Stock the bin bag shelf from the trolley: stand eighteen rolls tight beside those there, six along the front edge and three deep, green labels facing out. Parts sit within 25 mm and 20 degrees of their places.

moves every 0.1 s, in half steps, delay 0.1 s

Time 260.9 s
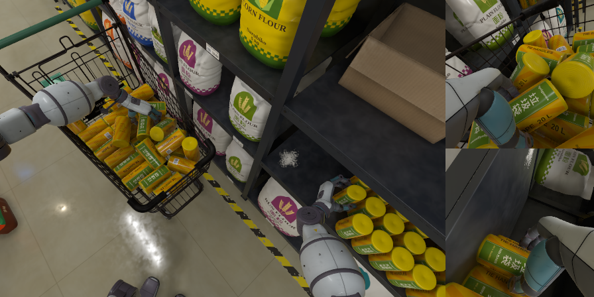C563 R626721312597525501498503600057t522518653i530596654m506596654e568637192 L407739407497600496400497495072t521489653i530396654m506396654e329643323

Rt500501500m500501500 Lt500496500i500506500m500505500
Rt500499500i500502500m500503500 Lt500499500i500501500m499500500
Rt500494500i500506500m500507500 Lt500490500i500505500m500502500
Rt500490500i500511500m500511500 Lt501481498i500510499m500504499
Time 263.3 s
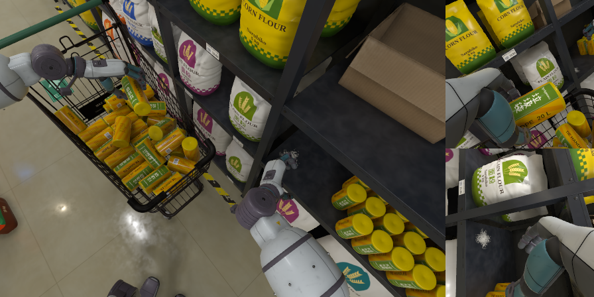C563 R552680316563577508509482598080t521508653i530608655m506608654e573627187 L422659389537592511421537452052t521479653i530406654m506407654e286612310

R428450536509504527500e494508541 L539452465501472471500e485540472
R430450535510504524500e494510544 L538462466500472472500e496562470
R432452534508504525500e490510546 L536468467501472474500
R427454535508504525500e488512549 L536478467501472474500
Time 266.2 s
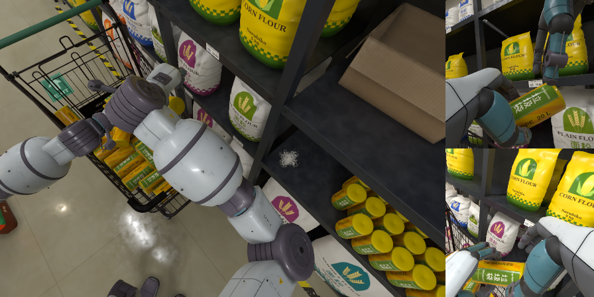C563 R457632360482593531547481586080t521508653i530608655m506608654e534642256 L445654371566562542488564424052t521479653i530406654m506407654e306672280

R498510501501490486500t500504500i500497500m500498500
R498512501500488481500t500501500i500499500m500499500
R500514500502486480500t500503500i500498500m500498500
R497524502500486481500t500499500i500501500m500500501
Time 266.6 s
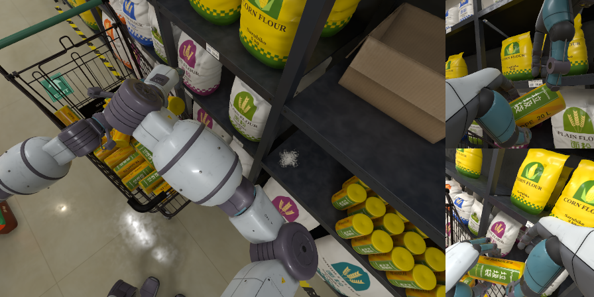C563 R457634361490595530538476589077t521510653i530607655m506607654e535640256 L445654371566562542488564424052t521479653i530406654m506407654e306672280

R497534507501490486500
R497544511502494492500i500501500
R498550513
R500542512500500500500m500500499e498514492
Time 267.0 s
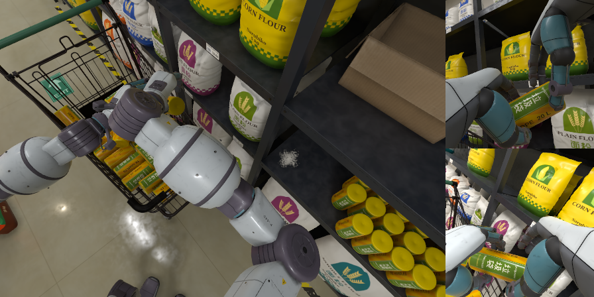C563 R457644363496595531530472591078t521509653i530607655m506607655e535642254 L445654371566562542488564424052t521479653i530406654m506407654e306672280

R499528510e501506497 L499498498
R499516505
hold
hold
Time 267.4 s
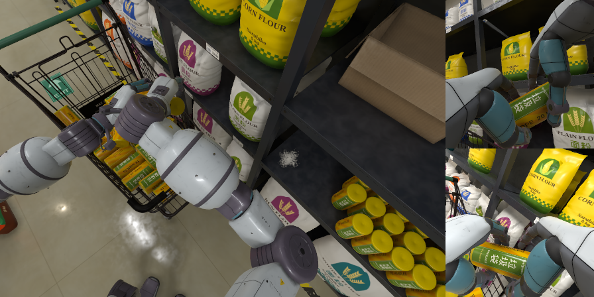C563 R457648364496595530530472591078t521509653i530607655m506607654e535643254 L445654371566562542488564424052t521479653i530406654m506407654e306672280

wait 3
Rt500503500i500497500m500497500
Rt500504500i500495500m500495500
Rt500504500i500495500
Rt500504500i500495500m500495500
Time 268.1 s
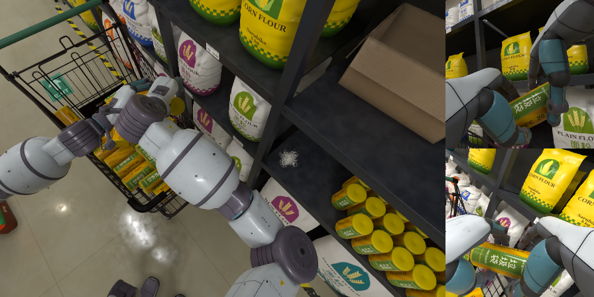C563 R457648364496595530530472591073t521511653i530605655m506605654e535643254 L445654371566562542488564424052t521479653i530406654m506407654e306672280

Rt500504500i500495500m500495500
Rt500504500i500495500m500495500
Rt500504500i500495500m500495500
Rt500504500i500495500m500495500
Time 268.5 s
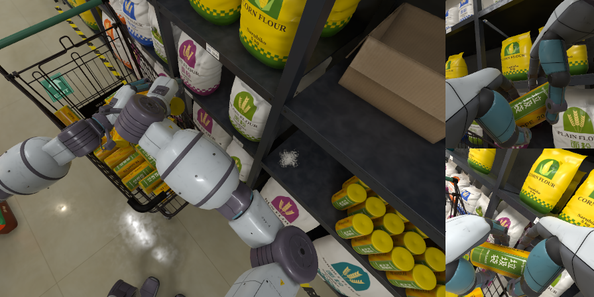C563 R457648364496595530530472591062t522516653i530598655m506598654e535643254 L445654371566562542488564424052t521479653i530406654m506407654e306672280

Rt500504500i500495500m500495500
Rt500504500i500501500m500501500
Rt500507499i500495499m500499499
Rt501516498i500490499m500496499
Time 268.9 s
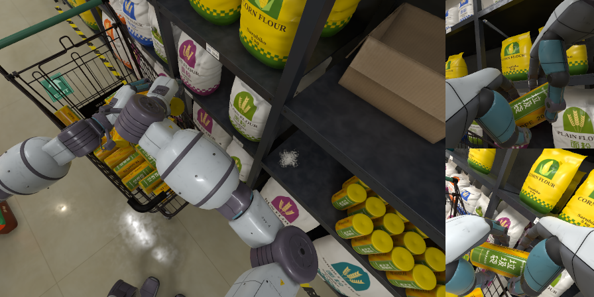C563 R457647364496595531530472591057t522518654i530595655m506595654e535643254 L445654371566562542488564424052t521479653i530406654m506407654e306672280

Rt501523496i500484497m500491498
Rt501521496
Rt501523496i499483497m500490498
hold
Ri500483497
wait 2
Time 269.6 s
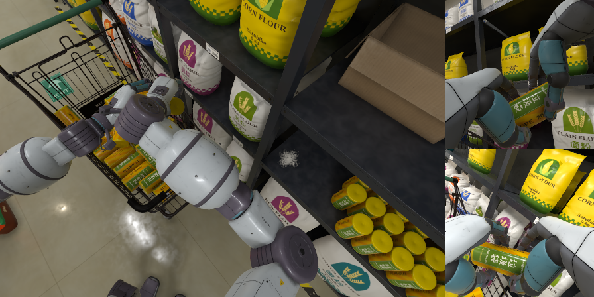C563 R457648364496595531530472591050t522522653i530593654m505593654e535643254 L445654371566562542488564424049t521478653i530407654m506408654e306672280

hold
hold
R501500497
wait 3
R499498498 Lt501489498i500507499m500502499
Lt500499500i500501500m500501500
L498498501t500501500i500499500m500499500
hold
Lt500499500i500499500m500498500
Lt500499500i500499500m500498500
L497498499t500503500i500495500m500495500
Lt500507499i500491500m500492500
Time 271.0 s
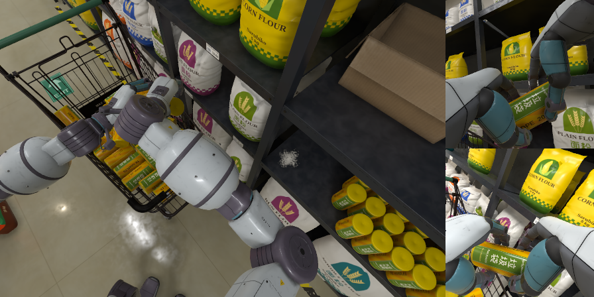C563 R457647364496595531530472591051t522522653i530593654m506593654e535643254 L445654371566562542488564424055t521482653i530406654m506406654e306672280

Lt500511499i500488500m500489500
Lt500514499i500488500m500488500
Lt500511500i500488500m500488500
R504500500 L496496498t500508501i500490501m500489501
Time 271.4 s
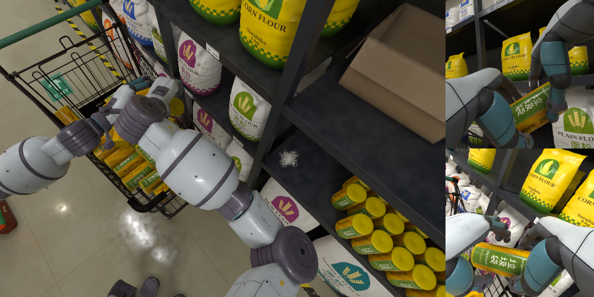C563 R457648364496595530530472591051t521521653i530593654m506593654e535643254 L445654371567562542488564424078t521493653i530394654m506394654e305671280

R520504490498498497500 L482484490
R542510477498498492500 L467468480m500497500
R566518462498498489500t503524495i499484497m501493499 L453444472499498505500
R583526452497496488500e561490431 L449422477496494509500
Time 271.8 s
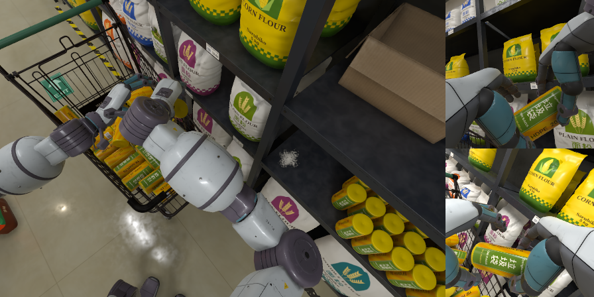C563 R463649361500596529528472592051t521521653i530593654m506593654e541643248 L440649368566562542488564424096t521501653i530383655m506384655e298666280

R588526449494496487500e565484426 L469410502493490519500e493448562
R586524453494496487500e558482430 L494408529487486529500e558478589
R584530457494498487500e553486429 L508416540484484535500e605502600
R586530457494498487500e552482427 L507430531483482538500e623506596
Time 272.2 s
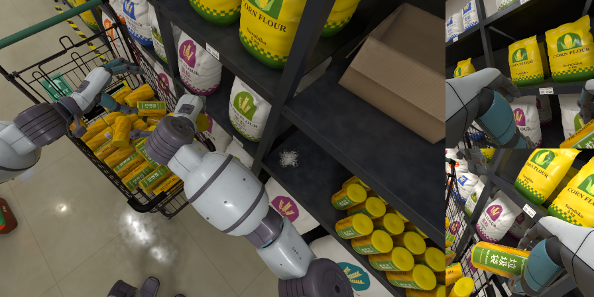C563 R479655351508596527523472593051t521521653i530593655m506593654e551641236 L433633368555572543486558420096t521501653i530384655m506384654e300660290

R588532452493496485500e550482421 L501448518482482539500e613482595
R593534446494496483500e551478413 L499466514481478542500
R602534441495496480500e551472406 L496484521479476546500
R609542437492496479500e548470401 L500512531476474549500
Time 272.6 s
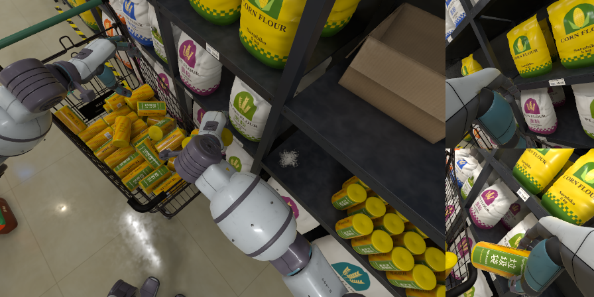C563 R502663340521595524517473595051t521521653i530593655m506593654e565635214 L432622374523590536484540410096t521501654i530384655m506384654e327653315

R610544438492494479500e541468401 L504534537476472549500
R593540449493496481500e529472417 L505546535478476541500
R570530460493496485500e519478439 L502550527484480531500
R553522468496498489500e514482454 L500550523487484524500e521466527
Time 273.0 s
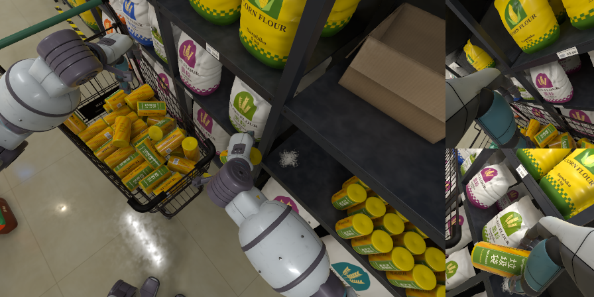C563 R524672328534592520509476597051t521521653i530593655m506593654e571629197 L431630381489597521492520402096t521501654i530384655m506384654e342646325

R550522467496498489500e514482457 L502552522488486523500e489418544
R563530462495498484500e513480448 L499568526488484526500e476384554
R580540454493496481500e512476439 L500594531483480529500e495388550
R593550446492496479500e511476433 L498618532480478529500e523420538
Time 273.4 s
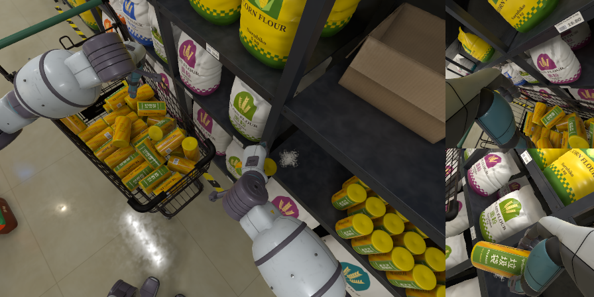C563 R534676322542589518506478597051t522521653i530593655m506593654e573626189 L430641384471595511499511401096t521501654i530384655m506384654e340631333

R600552442490494476500e510474431 L501626532482478527500e545458524
R601556439491494473500e507476435 L499632529483480526500e558486514
R601560439490494471500e504480441 L498634524486482523500e561514505
R596566438489494470500e501486451 L499626522488486519500e561534496
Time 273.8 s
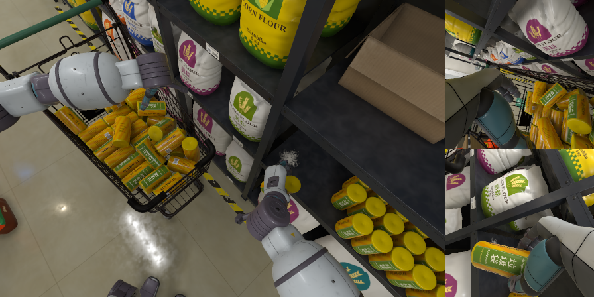C563 R559689308559580514498485599051t522521653i530593655m506593654e576620172 L429671391449585489517497401096t521501654i530384655m506384654e352622339

R597568439489494467500e499494459 L499614517490488515500e557542489
R594572443488494465500e496502470 L499594514493490511500e551536488
R591578450486496464500e493514485 L501576509494492509500
R587568471489496470500e493518500 L501550506496496505500
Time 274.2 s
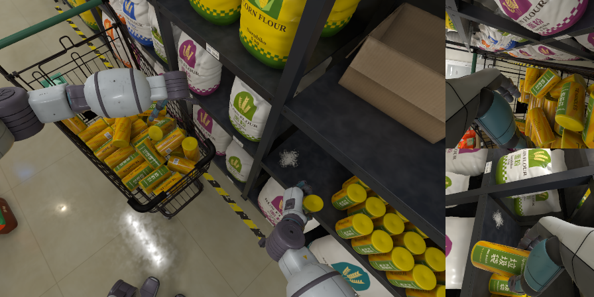C563 R578702297574566511491493599051t522521653i530593655m506593654e575620166 L428692394442578478526492404096t521501654i530384655m506384654e361628337

R583548501494498483500e496516512 L501524502499500503500
R574524523 L501504502
R557516524
R538508517
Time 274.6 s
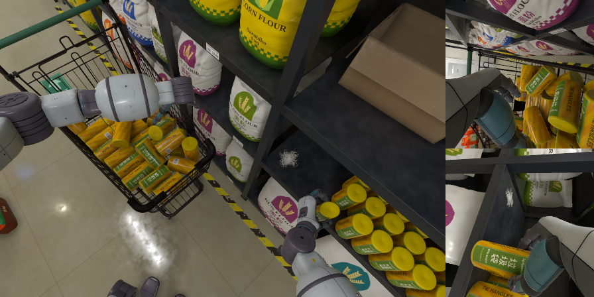C563 R598713296583555509489500599051t522521653i530593655m506593654e574624169 L428698395440576476528491404096t521501654i530384655m506384654e366630336

R518500510
R504500502
L499500498
hold
